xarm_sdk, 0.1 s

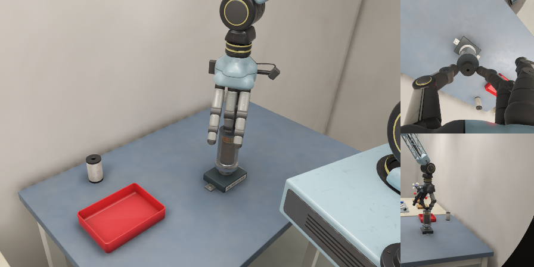R 472 150 996, 0 0 -100, -76 65 0, 39, tips 0 -31 176, 30 109 169, 0 31 178, -30 110 169. Camera -181 629 1453, 73 -44 -53, -48 -87 5
arm.set_servo_cartesian([472.2, 150.1, 996.1, 179.8, -0.1, -130.4])
arm.set_gripper_position(219)
arm.move_thumb(0.0, -31.4, 175.6)
arm.move_index(30.3, 109.2, 168.5)
arm.move_middle(0.0, 31.2, 177.6)
arm.move_ring(-30.3, 110.1, 168.7)

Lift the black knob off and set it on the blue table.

arm.set_servo_cartesian([470.9, 149.8, 997.0, 179.8, -0.1, -153.9])
arm.set_gripper_position(225)
arm.move_thumb(0.0, -31.7, 175.5)
arm.move_index(30.3, 122.2, 158.5)
arm.move_middle(0.0, 31.4, 177.6)
arm.move_ring(-30.3, 120.1, 161.7)
